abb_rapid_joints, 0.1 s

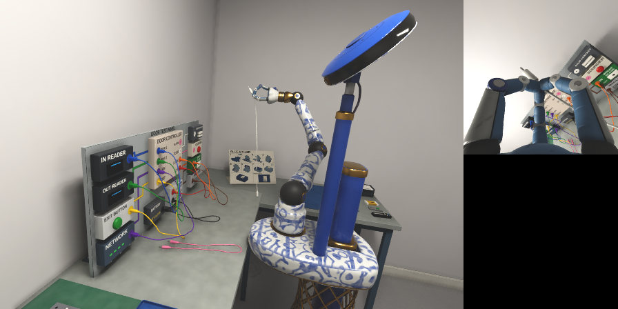R joints 116 69 141 70 137 -60 -21, 338 -410 670, 100 1 0, 0 1 -100, 0, tips 0 -9 131, 8 1 134, -7 1 134. Torso joints 577. Base. Camera 137 1055 663, 19 -95 -24, -97 -22 8
MoveAbsJ [116.4,68.6,140.9,69.9,137.0,-59.6,-20.6], vmax, fine, tool0;
g_MoveTo 0.0;
Set_thumb [0.0,-8.9,131.3];
Set_index [7.7,0.7,134.5];
Set_middle [-7.2,1.1,134.4];
Set_torso [577.2];
Set_base [0.0,0.0,0.0];

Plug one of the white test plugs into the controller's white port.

MoveAbsJ [118.8,69.8,140.2,78.5,135.5,-54.1,-16.3], vmax, fine, tool0;
g_MoveTo 3.4;
Set_thumb [0.0,0.3,124.1];
Set_index [-12.7,-7.4,117.4];
Set_middle [12.4,-7.0,117.4];
Set_base [0.2,0.0,0.0];
